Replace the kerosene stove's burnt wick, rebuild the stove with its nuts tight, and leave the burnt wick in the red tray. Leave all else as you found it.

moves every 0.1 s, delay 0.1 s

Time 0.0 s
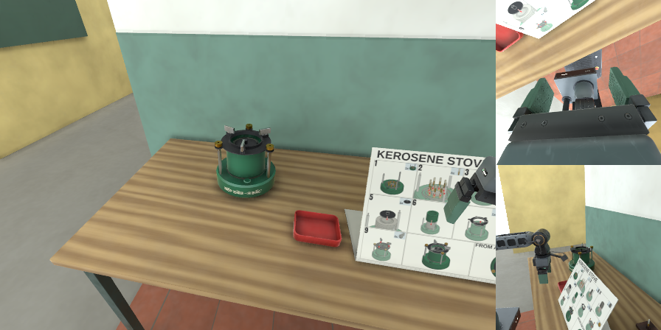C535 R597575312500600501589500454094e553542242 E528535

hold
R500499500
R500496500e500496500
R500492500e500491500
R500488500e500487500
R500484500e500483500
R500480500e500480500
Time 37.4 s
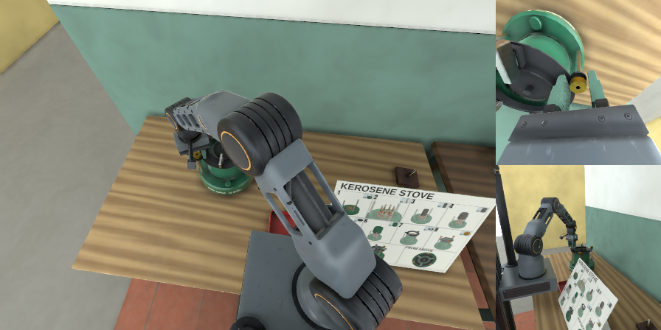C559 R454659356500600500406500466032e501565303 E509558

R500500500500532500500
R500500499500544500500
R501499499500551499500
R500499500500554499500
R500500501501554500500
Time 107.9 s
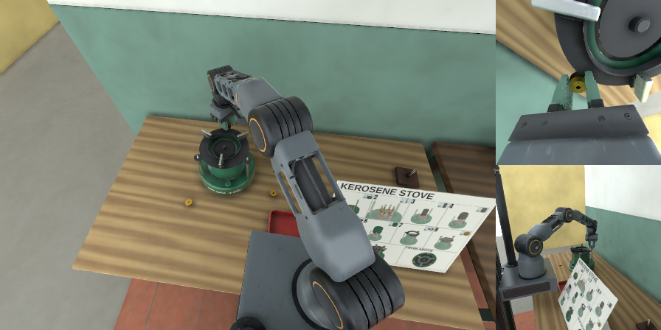C559 R477659392500600500433500426023e512581320 E509558

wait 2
R500500500500483500500
R500500500500465500500
R500500500500453500500
R500500500500446500500
R500500500500443500500
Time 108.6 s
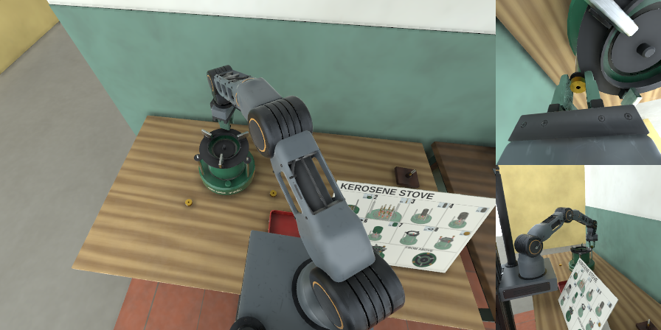C559 R477659392500600500483500401023e512581320 E509558

R500500500499442500500
R500500500499442500500
R500500500499442500500
R500500500499442500500
R500500500499441500500
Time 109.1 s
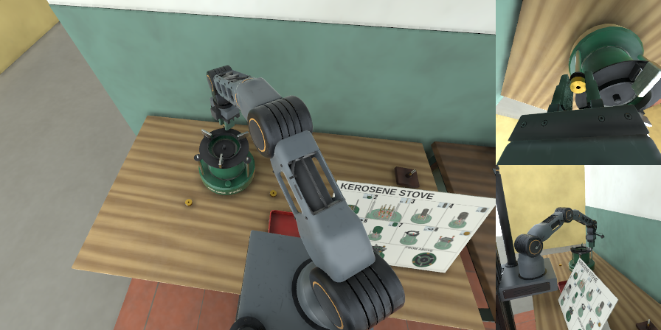C559 R477659392500600501581500441023e512581320 E509558

R500500500499441500500
R500500500499442500500
R500500500499442500500
R500500500499442500500
R500500500499442500500
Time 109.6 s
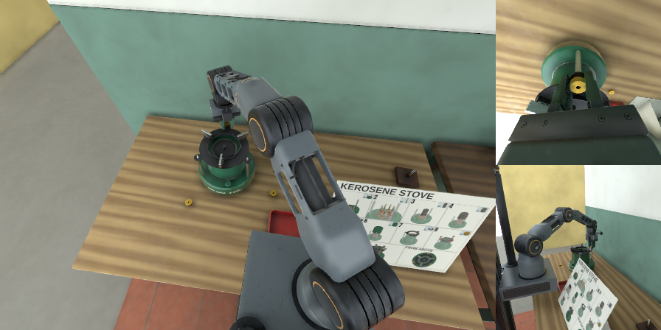C559 R477659392500600501588500547023e512581320 E509558

R500500500499442500500
R500500500499442500500
R500500500499442500500
R500500500499442500500
R500500500499441500500
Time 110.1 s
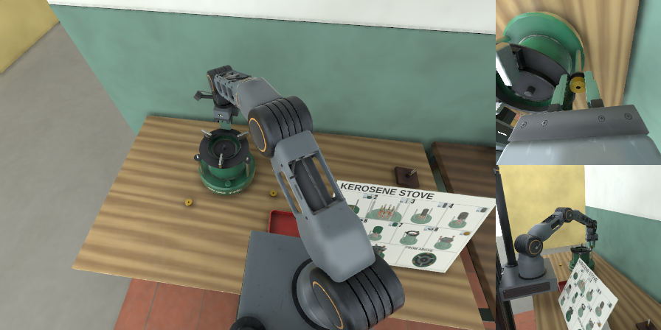C559 R477659392500600500509500600023e512581320 E509558

R500500500499441500500
R500500500499442500500
R500500500499442500500
R500500500499443500500
R500500500499450500500
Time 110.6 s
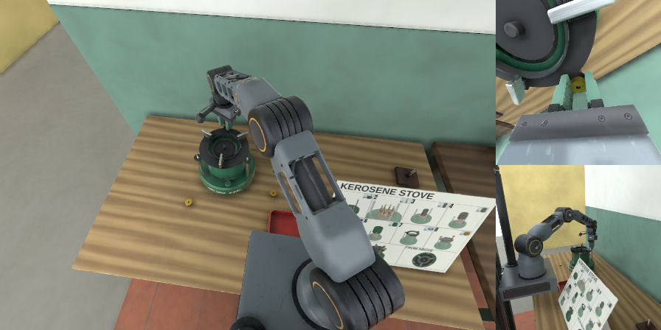C559 R477659392500600501415500552023e512581320 E509558

R500500500499459500510
R500500500499476500509
hold
hold
hold
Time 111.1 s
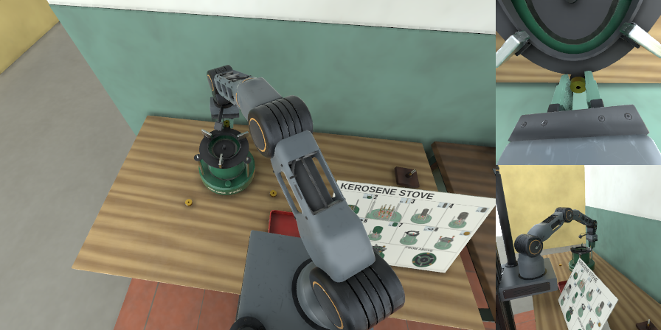C559 R477659392500600500400500494027e512581320 E509558

hold
hold
hold
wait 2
R500500500500515500500
R500500500501532499500
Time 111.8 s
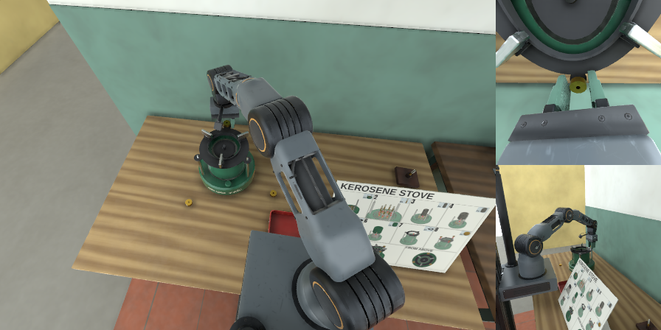C559 R477659392500600500400500498032e512581320 E509558

R500500500501544499500
R500500500500551500500
R501500500500554500500
R501500500500554500500
R500499500501554500500
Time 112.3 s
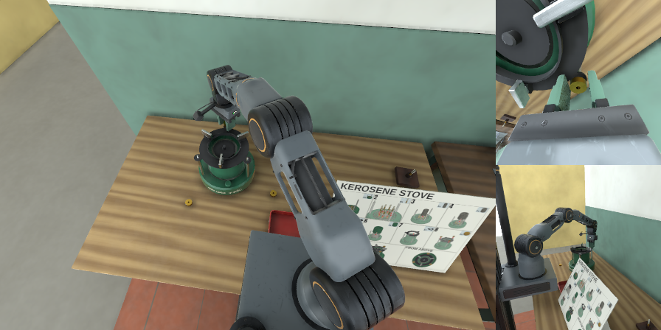C559 R477659392500600500436500577032e512581320 E509558

R500500500501555499500
R500500500500554499500
R500500500500554500500
R500500500500554500500
R500500500500554500500
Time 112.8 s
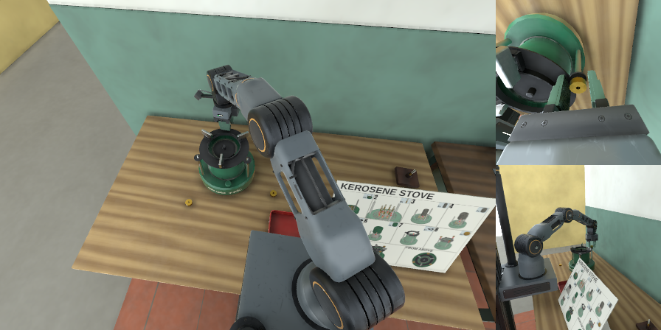C559 R477659392500600500543500590032e512581320 E509558

R500500500501554500500
R500499500501555500500
R500499499500554500500
R500500500500554500500
R501501500500554499500
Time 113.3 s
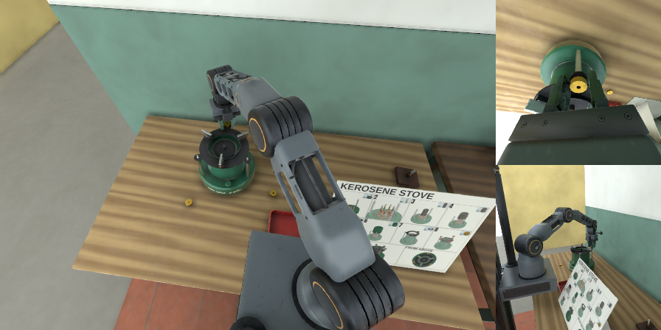C559 R477659392500600500600500509032e512581320 E509558

R501500500500554499500
R500500500501554500500
R500500500501554500500
R500500500500555500500
R500500500500553500500
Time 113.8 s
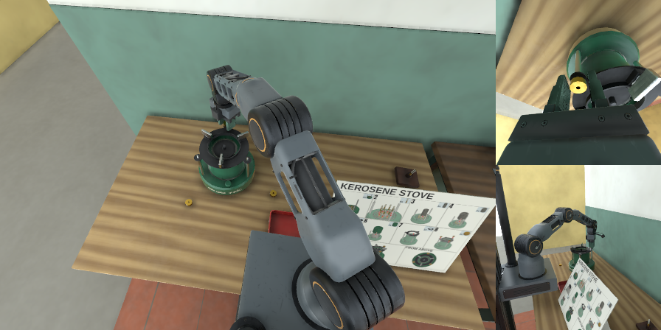C559 R477659392500600500566500425032e512581320 E509558

R500500500501547500500
R500499500501538500468
R500500500500522500500
R500500500
hold
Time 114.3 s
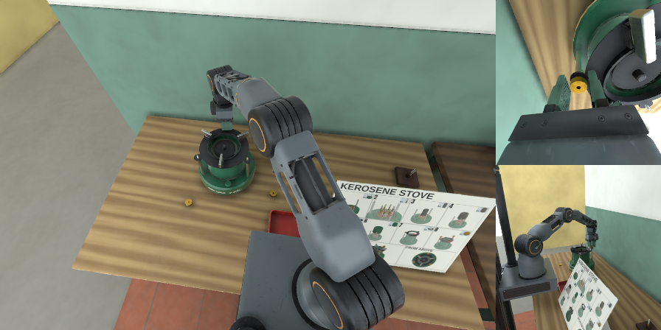C559 R477659392500600500505500400032e512581320 E509558

hold
hold
hold
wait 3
R500500500500484500500
R500500500500467500500
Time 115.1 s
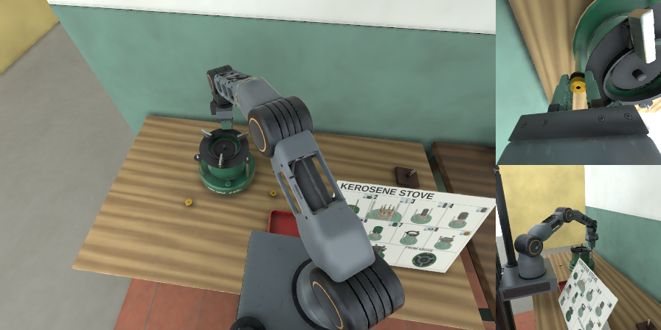C559 R477659392500600500506500400023e512581320 E509558

R500500500500456500500
R500500500499450500500
R500500500499447500500
R500500500499446500500
R500500500499445500500
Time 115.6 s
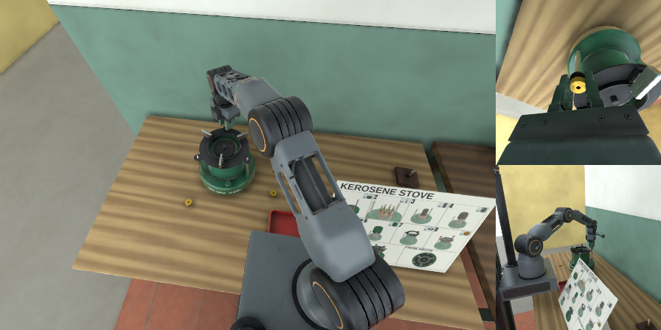C559 R477659392500600500577500437023e512581320 E509558

R500500500499445500500
R500500500499446500500
R500499500499446500500
R500499500499446500500
R500499500499446500500
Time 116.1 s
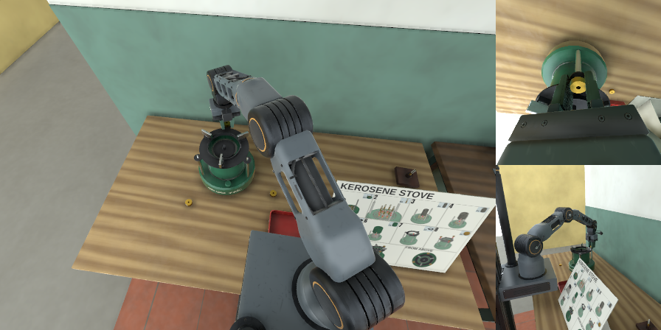C559 R477659392500600501594500535023e512581320 E509558

R500499500499446500500
R500499500499445500500
R500499500499445500500
R500499500499446500500
R500499500499446500500
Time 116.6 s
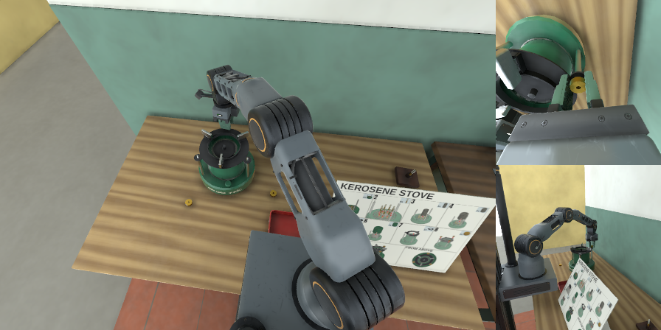C559 R477659392500600500507500600023e512581320 E509558

R500499500499446500500
R500499500499446500500
R500500500499446500500
R501500500499445501500
R500500500499447501500
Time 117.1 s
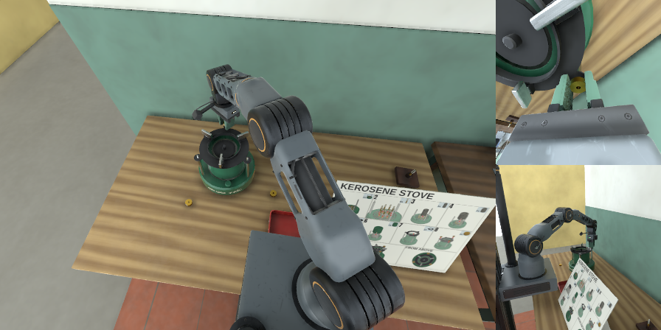C559 R477659392500600500425500566023e512581320 E509558

R500499500500454500500
R500499500500462500500
R500497500500478500500
R501497500500493500500
hold
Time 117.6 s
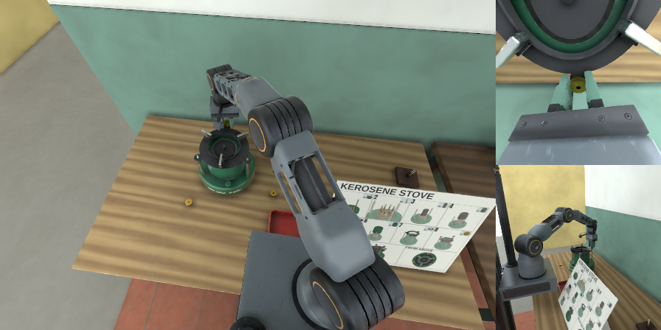C559 R477658392500600500400500494023e512581320 E509558

R500499500
hold
hold
R502486500500502500500
R505474501500506500500
R515475504500516500500
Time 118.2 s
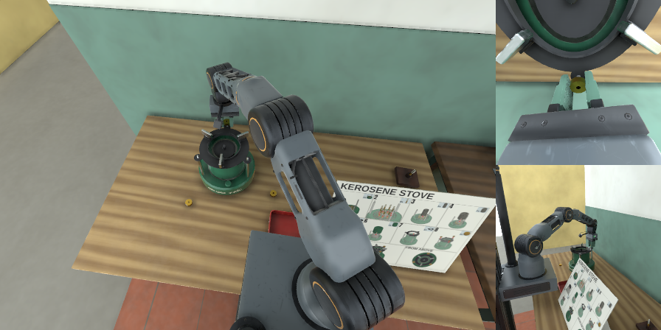C559 R477655392500600500400500496023e512580319 E509558

R525487507500526500500
R531502509500538500500
R534514509500547500500
R533522509501550500500
R531527509500550499500
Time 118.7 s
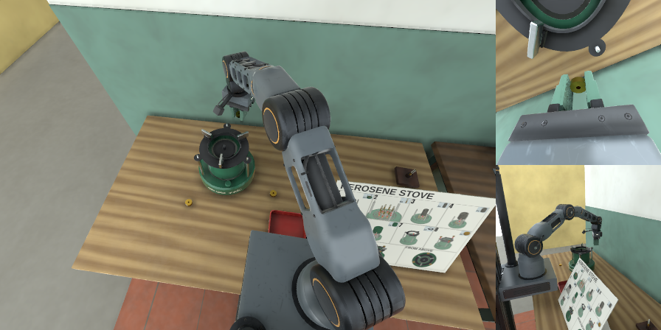C559 R493653396500600500420500559023e521577321 E509558

R527530508500550499500
R525533507501551499500
R523535505501551500500
R520536505500550500500
R517537505500551500500
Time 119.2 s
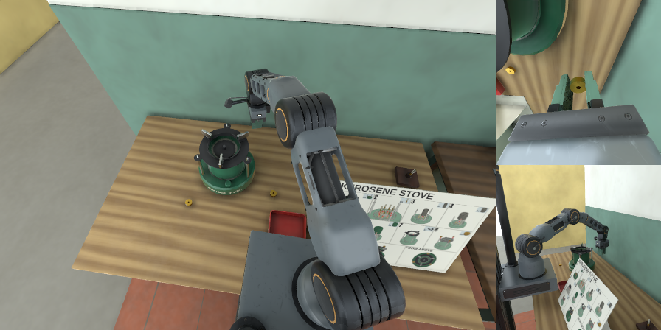C559 R507671400500600500503500600023e526586327 E509558

R514538504501551499500
R512540502501551499500
R509541502500548500500
R506541501500535500500
R503537500501521500500
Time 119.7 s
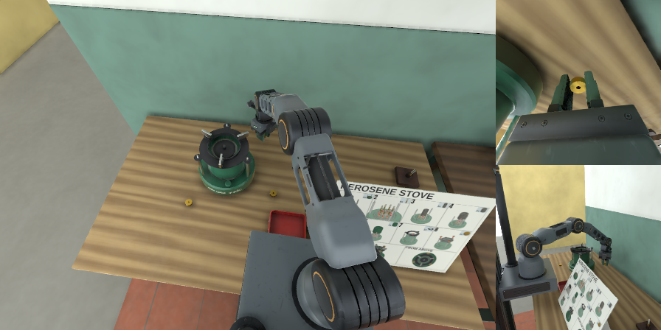C559 R513693402500600499582500557023e528602331 E509558

R501527500501510500500
R501517500
R501508500
R500502500500500500500
hold
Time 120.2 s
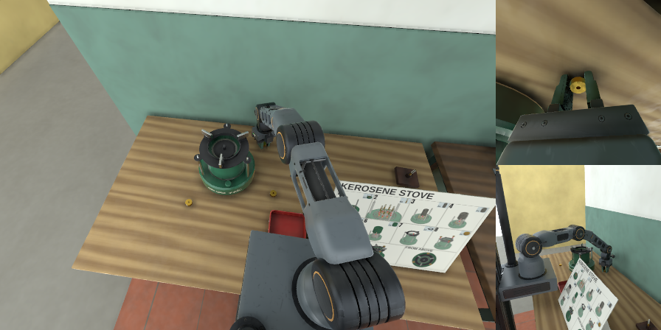C559 R514703403500600500589500546023e528609332 E509558

hold
R500502500500500500517
hold
hold
hold
hold
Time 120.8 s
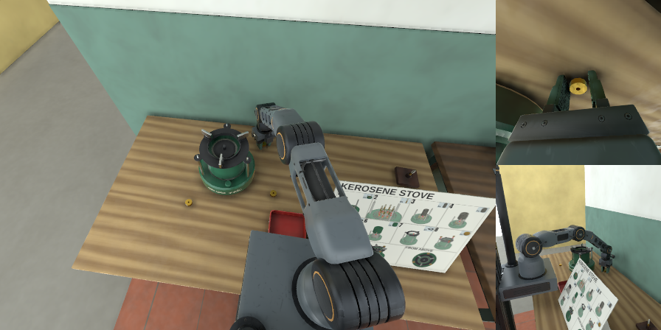C559 R514704402500600500589500545038e528609332 E509558

hold
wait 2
R500484500
R500466500500500500530
R499453500500503500500
R498448499500506500500
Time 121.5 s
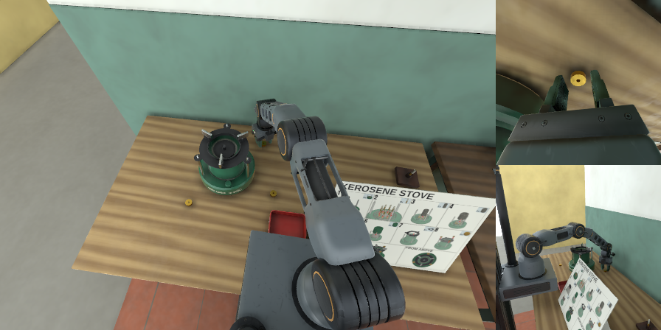C559 R514696402500600500589500546040e528603332 E509558

R497445498500508500500
R495445495499509500500
R492447492499510500500
R488449488500510500500
R482454481500510500500
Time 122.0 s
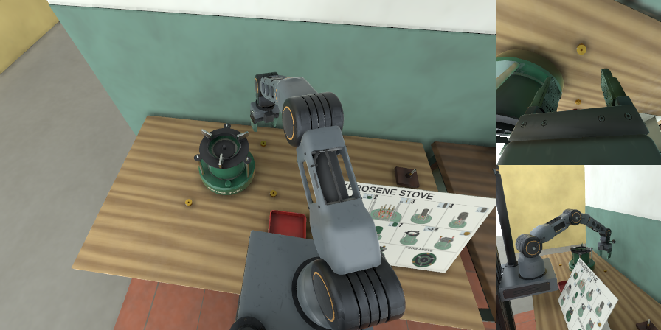C559 R512667400500600500595500532070e528581326 E509558

R475461474500510499500
R469473468499509499500
R465483464499509500500
R463491462500510500500
R462496461500510500500
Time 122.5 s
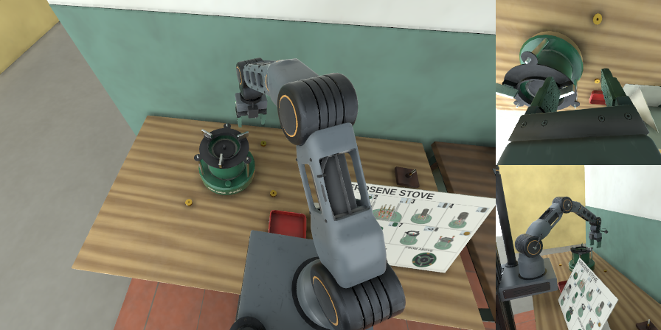C559 R495648383500600500599500512070e521561310 E509558

R462500460499509500500
R465501462500509500500
R472501470500508500500
R481500480500505501500
R490500491
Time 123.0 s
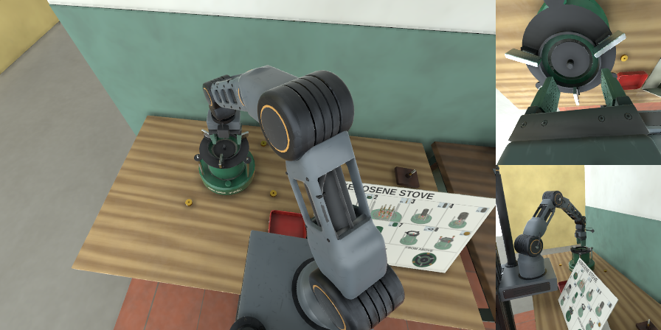C559 R478648364501600500600499496070e515556302 E509558

R498500497
R500500499499500500500
hold
hold
hold
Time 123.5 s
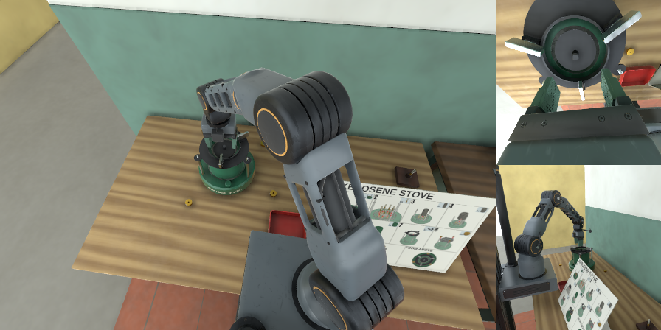C559 R476648362500600500600500494070e514555301 E509558

R500509506
R500518512
R500522514
R500522511
R501518506
